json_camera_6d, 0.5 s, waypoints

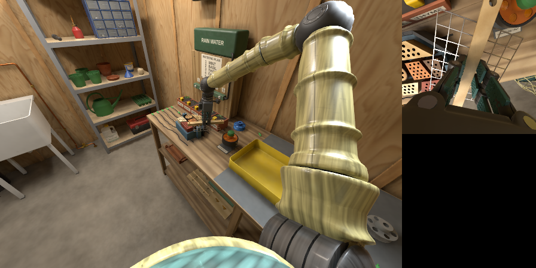R 33 -82 915, -2 78 63, 12 63 -77, 21. Base. Head -31 39. Camera 683, 0 -78 -63
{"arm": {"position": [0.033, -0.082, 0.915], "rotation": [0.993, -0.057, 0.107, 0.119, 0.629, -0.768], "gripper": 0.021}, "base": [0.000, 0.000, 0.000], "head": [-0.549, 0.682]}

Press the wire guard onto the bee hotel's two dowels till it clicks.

{"arm": {"position": [-0.024, -0.117, 0.972], "rotation": [0.888, 0.303, -0.347, -0.460, 0.565, -0.684], "gripper": 0.012}, "base": [0.000, 0.000, 0.000], "head": [-0.549, 0.682]}
